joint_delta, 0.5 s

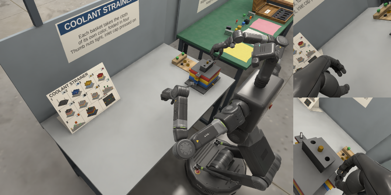R joints 122 81 -105 124 91 -61 27, 412 -285 178, -1 11 -99, 94 34 3, 14, tips 15 30 125, 24 58 126, 6 59 125, -10 43 56, -22 42 51. L joints 55 76 -32 131 76 -80 42, 397 280 163, -1 -9 -100, -99 17 0, 28, tips 15 -25 124, 24 -68 125, 6 -69 125, -10 -40 66, -22 -39 59. Torso joints 270. Base. Camera -93 1021 1188, 45 -48 -75, -73 -68 0

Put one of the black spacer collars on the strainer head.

R494502497502493507501486t502512497i499493497m500494498r500500500l500500500 L500500500500500500500501t500500500i500501500m500501500r500500500l501500499 B500500500
